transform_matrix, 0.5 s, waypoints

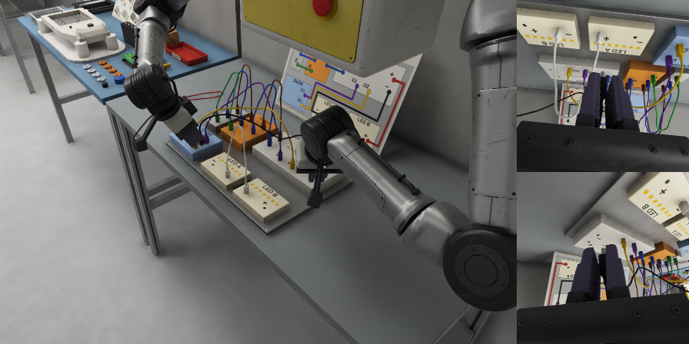R -15 -12 176, 29 36 -89, -77 63 0, 11. L -157 258 190, 47 -5 -88, 11 99 0, 11. Base. Camera -530 -473 714, 48 62 -62, 78 -62 -1
right matrix: -0.563 -0.773 0.291 -0.015 -0.686 0.634 0.357 -0.012 -0.461 0.002 -0.888 0.176; gripper: 0.011
left matrix: -0.875 0.105 0.472 -0.157 0.093 0.994 -0.050 0.258 -0.474 0.000 -0.880 0.190; gripper: 0.011
base: 0.000 0.000 0.000

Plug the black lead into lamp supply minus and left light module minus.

right matrix: -0.478 -0.843 0.248 0.063 -0.748 0.538 0.388 0.044 -0.460 0.000 -0.888 0.122; gripper: 0.000
left matrix: -0.856 -0.211 0.471 -0.125 -0.184 0.977 0.104 0.309 -0.482 0.002 -0.876 0.120; gripper: 0.000
